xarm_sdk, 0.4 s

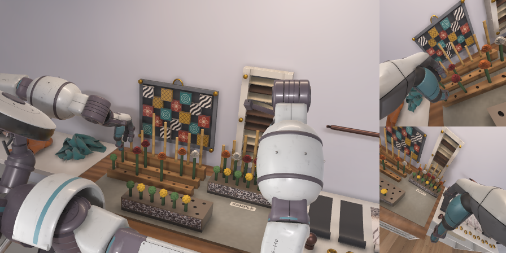R 488 -627 370, 0 0 -100, 100 0 0, 119, tips 21 -14 152, 30 130 154, 6 130 155. L 704 -9 204, 24 1 -97, -97 -6 -24, 38, tips 21 -29 153, 34 -88 155, 9 -87 154. Base. Camera -540 -725 860, 87 31 -38, 36 -93 5
right.set_servo_cartesian([488.2, -626.9, 370.0, 180.0, -0.1, 90.0])
right.set_gripper_position(850)
right.move_thumb(21.3, -13.6, 151.9)
right.move_index(29.9, 129.6, 153.6)
right.move_middle(5.7, 130.2, 154.5)
left.set_servo_cartesian([704.0, -8.8, 204.3, -166.2, -0.2, -86.4])
left.set_gripper_position(274)
left.move_thumb(21.0, -28.6, 153.4)
left.move_index(33.7, -87.6, 154.9)
left.move_middle(9.5, -87.2, 154.3)
base.move(0.0, 0.0, 0.0)

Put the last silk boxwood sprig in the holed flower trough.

right.set_servo_cartesian([488.0, -627.1, 370.1, 180.0, 0.0, 90.0])
left.set_servo_cartesian([733.8, 58.5, 189.0, -164.5, -0.1, -85.8])
left.set_gripper_position(273)
left.move_thumb(20.9, -28.3, 153.4)
left.move_index(33.7, -87.4, 154.9)
base.move(0.0, 0.1, 0.0)
